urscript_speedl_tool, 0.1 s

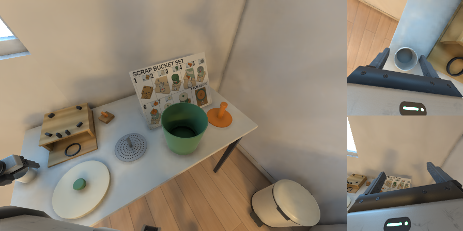R 230 -103 241, -45 7 89, 79 -43 43, 110. L -596 545 176, -22 95 24, 75 0 67, 80. Base. Head 9 49. Camera 581, 0 75 66, 100 0 0

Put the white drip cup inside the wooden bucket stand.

speedl(in_tool([0.000, 0.000, 0.000, 0.00, 0.00, 0.00]), a=5) # right
rq_move(0) # right
speedl(in_tool([-0.001, 0.002, 0.018, 0.00, 0.00, 0.00]), a=5) # left
rq_move(70) # left
set_base([0.000, 0.000, 0.00])
set_head([0.00, 0.00])
